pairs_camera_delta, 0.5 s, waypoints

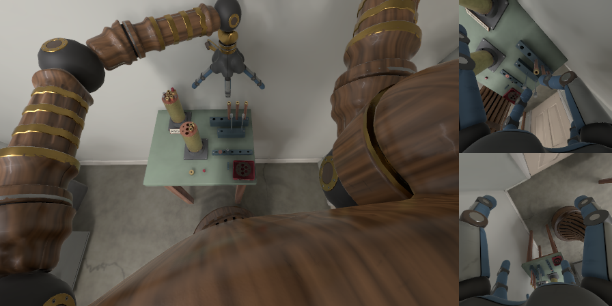R 666 -85 483, 0 43 90, -93 34 -16, 195, tips 0 -110 179, 109 0 179, 0 109 179, -109 0 179. L -5 -279 753, 0 43 90, 2 -90 43, 27, tips 0 23 179, 146 0 158, 0 -23 179, -145 0 158. Base. Camera 829, 0 -42 -91

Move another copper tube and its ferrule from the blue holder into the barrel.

R: position x=+0 y=+0 z=+0 rotation rx=+0.0 ry=-0.1 rz=+0.0 | L: position x=+3 y=+31 z=+67 rotation rx=+0.1 ry=-5.8 rz=-11.6 grip=+1 index index_x=+0 index_y=+0 index_z=+0 middle middle_x=+0 middle_y=+0 middle_z=+0 ring ring_x=+0 ring_y=+0 ring_z=+0 | base forward=+0 left=+0 turn_left=+0.0
